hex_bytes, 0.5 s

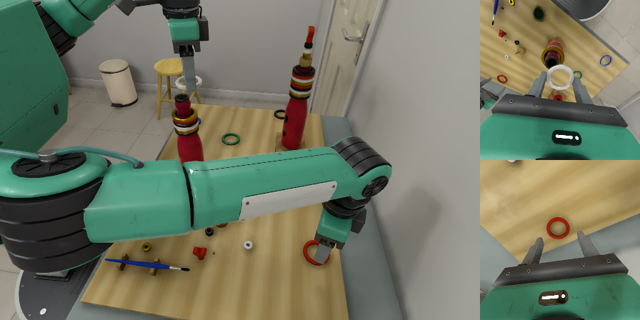R 174 476 269, 1 100 0, 42 -1 91, 70. L -105 249 515, -1 100 0, -23 0 97, 54. Base. Camera 542, 0 69 73, 100 -1 0

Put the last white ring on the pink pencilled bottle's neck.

8007FE8008008008005D48E1725811800800800981800800800
